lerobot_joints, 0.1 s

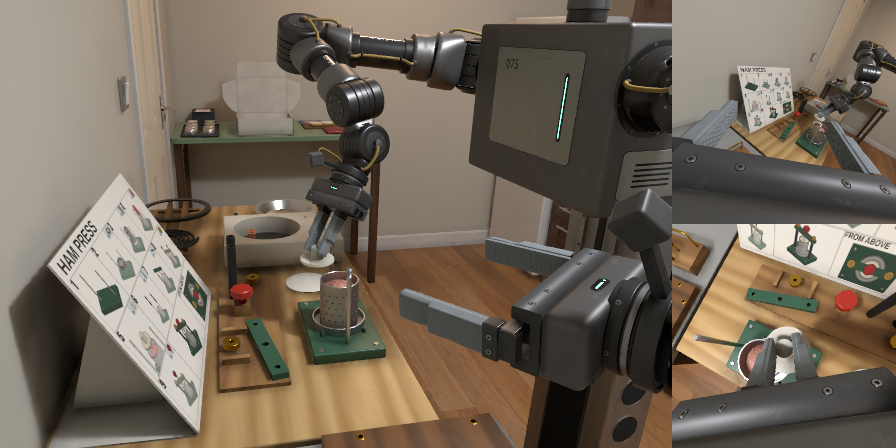R joints 99 22 -116 133 -56 -44 -19, 473 -92 999, 51 30 -81, 51 -86 0, 20. L joints 10 64 15 97 -59 44 -123, 497 419 1179, 45 -89 -7, -89 -45 9, 110. Torso joints 809. Camera 716 763 1364, -29 -89 -34, -95 30 2
{"right_j1.pos": 98.7, "right_j2.pos": 21.9, "right_j3.pos": -116.4, "right_j4.pos": 132.6, "right_j5.pos": -56.2, "right_j6.pos": -44.2, "right_j7.pos": -18.7, "right_grip.pos": 19, "left_j1.pos": 9.8, "left_j2.pos": 63.6, "left_j3.pos": 14.8, "left_j4.pos": 96.8, "left_j5.pos": -59.3, "left_j6.pos": 44.1, "left_j7.pos": -122.6, "left_grip.pos": 100, "t1.pos": 808.8}

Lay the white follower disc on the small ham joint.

{"right_j1.pos": 100.1, "right_j2.pos": 13.6, "right_j3.pos": -117.0, "right_j4.pos": 134.8, "right_j5.pos": -60.6, "right_j6.pos": -45.8, "right_j7.pos": -7.8, "right_grip.pos": 10, "left_j1.pos": 9.8, "left_j2.pos": 63.6, "left_j3.pos": 14.8, "left_j4.pos": 96.9, "left_j5.pos": -59.3, "left_j6.pos": 43.9, "left_j7.pos": -122.4, "left_grip.pos": 100, "t1.pos": 808.6}
